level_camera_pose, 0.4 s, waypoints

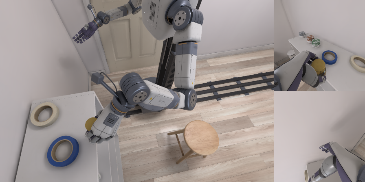R -383 580 778, -24 -25 -94, -79 61 3, 96, tips 15 -12 123, 21 106 124, 4 106 125, -13 107 122, -28 104 102. L -159 483 141, -55 82 18, 30 0 95, 46, tips 16 -18 124, 21 -76 125, 4 -80 126, -13 -75 121, -27 -74 109. Base. Camera 1649, -1 86 51, 100 1 0
R404645444476475406421561503096t500500500i500500500m500500500r500500500l500500500 L460621285445582518530500595046t500500500i500500500m500500500r500500500l500500500 B500500500

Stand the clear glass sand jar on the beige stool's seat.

R404645445476475406421561503096 L460621285446582518530500595031t499470492i499514497m501513496r500504499 B530492635
